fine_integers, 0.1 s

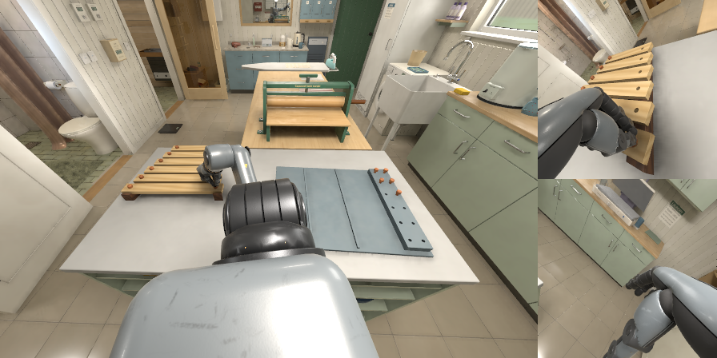R 587 -72 338, 0 0 -100, 100 0 0, 96, tips 17 -13 122, 29 106 123, 6 107 125, -18 107 121. L -92 603 73, 1 1 -100, 66 -76 -1, 0, tips 17 -42 123, 24 -52 125, 6 -49 123, -13 -41 61. Base. Head 83 45. Camera 61 76 588, 8 71 -70, 99 -12 0
58682,-7178,33819,-22180,-22194,-24,9600,1684,-1275,12192,2906,10599,12348,560,10702,12461,-1797,10681,12107,-9162,60338,7312,-29341,-10947,-162,0,1665,-4162,12343,2389,-5181,12482,560,-4884,12300,-1333,-4147,6115,0,0,0,14506,7809

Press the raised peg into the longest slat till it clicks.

58562,-6797,33943,-22207,-22220,6,9600,1682,-1267,12195,2905,10593,12350,560,10697,12462,-1797,10676,12109,-9210,60392,5824,-29478,-10990,-173,0,1765,-5154,11939,2387,-4559,12275,560,-4581,12198,-1333,-4147,6015,-1,0,5,14500,7809
